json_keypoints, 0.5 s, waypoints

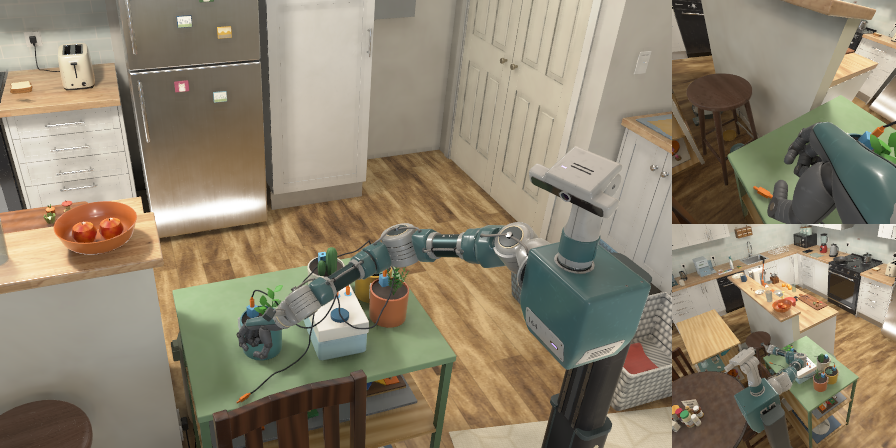R 697 -406 161, 36 22 -90, 50 -86 -1, 11, tips 17 28 106, 17 66 108, 6 43 74, -10 40 66, -22 39 60. Base. Camera 953 841 1374, -31 -79 -54, -93 36 2
{"arm": {"points": [653.2, -432.5, 269.8, 688.7, -392.1, 161.4, 704.6, -419.2, 161.1], "thumb": [17.3, 28.0, 106.2], "index": [17.4, 65.7, 107.8], "middle": [6.1, 43.2, 74.1], "ring": [-9.9, 39.8, 65.6], "little": [-21.6, 39.0, 59.6]}, "base": [0.0, 0.0, 0.000]}

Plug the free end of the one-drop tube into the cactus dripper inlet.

{"arm": {"points": [665.2, -430.9, 140.2, 704.0, -394.4, 31.5, 717.7, -422.8, 31.4], "thumb": [16.9, 27.7, 106.5], "index": [17.3, 65.4, 107.8], "middle": [5.8, 43.5, 73.7], "ring": [-10.0, 39.8, 65.6], "little": [-21.5, 39.5, 59.5]}, "base": [0.1, 0.0, 0.000]}
